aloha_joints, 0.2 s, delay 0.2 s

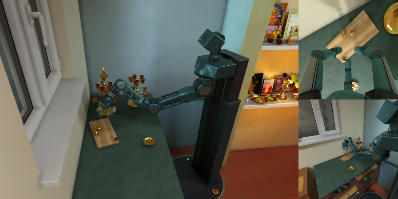R joints 24 59 76 19 -88 142, 665 -247 193, 19 -22 -96, -95 -27 -12, 38, tips 0 -28 152, 24 14 153, -24 14 152. Torso joints 519. Base. Camera 947 925 1019, -40 -76 -51, -89 45 3
[0.427, 1.025, 1.323, 0.324, -1.542, 2.481, 0.26, 0.000, -0.028, 0.152, 0.024, 0.014, 0.153, -0.024, 0.014, 0.152, 0.519, 0.000, 0.000, 0.000]

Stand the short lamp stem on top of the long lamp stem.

[0.439, 1.205, 0.816, 0.362, -1.218, 2.331, 0.26, 0.000, -0.028, 0.152, 0.024, 0.014, 0.153, -0.024, 0.014, 0.152, 0.519, 0.000, 0.000, 0.000]
